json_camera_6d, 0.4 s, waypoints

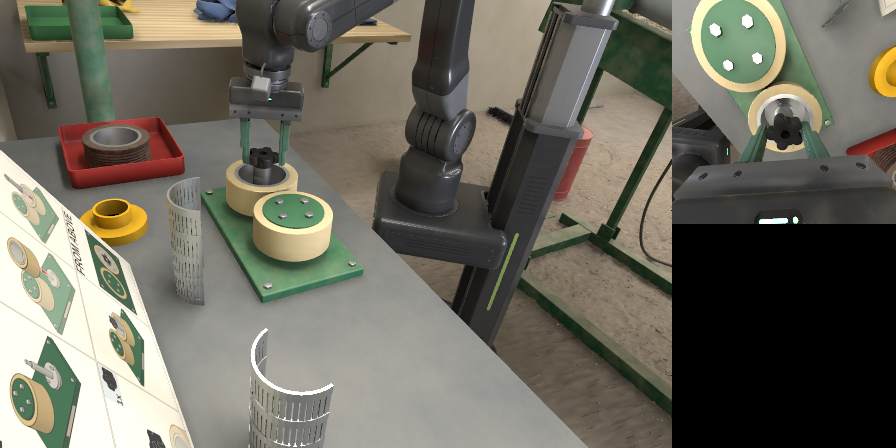R -118 -112 822, -12 82 56, -99 -4 -14, 47. Camera 494, 11 -82 -56
{"arm": {"position": [-0.118, -0.112, 0.822], "rotation": [0.096, 0.567, -0.818, -0.989, -0.041, -0.144], "gripper": 0.047}}

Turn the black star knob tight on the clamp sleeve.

{"arm": {"position": [-0.118, -0.112, 0.821], "rotation": [0.072, 0.567, -0.821, -0.991, -0.052, -0.122], "gripper": 0.037}}
